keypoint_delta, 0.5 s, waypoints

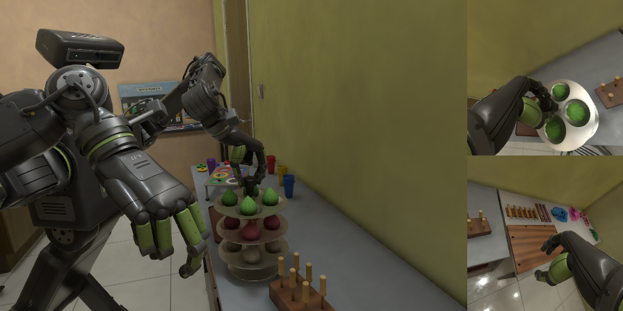R -91 208 320, 0 100 1, 84 0 -55, 43, tips 15 17 125, 24 76 125, 6 76 125, -10 40 66, -22 39 59. L 22 238 668, -2 100 1, -87 -1 -50, 26, tips 15 -26 124, 24 -68 125, 5 -67 125, -10 -40 60, -21 -40 54. Base. Camera 479, -2 25 97, 100 7 0

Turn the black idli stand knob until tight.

R500500501504500496497500501t500501500i500500500m500500500r500500499l500500499 L498501499516500542490500461t503467488i498516495m500516493r500499497l500499498 B500501500
